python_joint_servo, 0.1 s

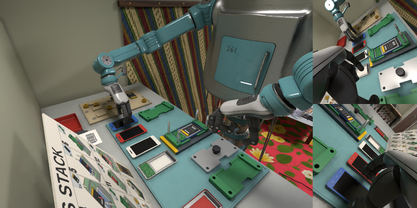R joints 63 33 -58 59 97 -74 -77, 546 -208 52, 0 1 -100, 1 100 1, 58, tips 15 11 124, 22 83 125, 4 84 125. L joints 36 43 -27 120 73 -84 -23, 414 171 151, 0 0 -100, -33 94 0, 40, tips 15 -9 116, 15 -84 117, 6 -43 74. Torso joints 320. Base. Camera 752 323 443, -49 -70 -52, -82 57 0
right.servo_j([1.096, 0.574, -1.018, 1.035, 1.688, -1.288, -1.339])
right.gripper.move(0.058)
right.move_thumb(0.015, 0.011, 0.124)
right.move_index(0.022, 0.083, 0.125)
right.move_middle(0.004, 0.084, 0.125)
left.servo_j([0.625, 0.744, -0.466, 2.086, 1.273, -1.463, -0.400])
left.gripper.move(0.040)
left.move_thumb(0.015, -0.009, 0.116)
left.move_index(0.015, -0.084, 0.117)
left.move_middle(0.006, -0.043, 0.074)
torso.move(0.320)
base.move(0.000, 0.000, 0.000)

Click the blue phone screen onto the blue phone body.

right.servo_j([1.083, 0.550, -1.018, 0.985, 1.683, -1.275, -1.377])
right.gripper.move(0.059)
right.move_thumb(0.015, 0.010, 0.124)
right.move_index(0.021, 0.084, 0.125)
left.move_thumb(0.015, -0.010, 0.116)
left.move_middle(0.006, -0.044, 0.074)
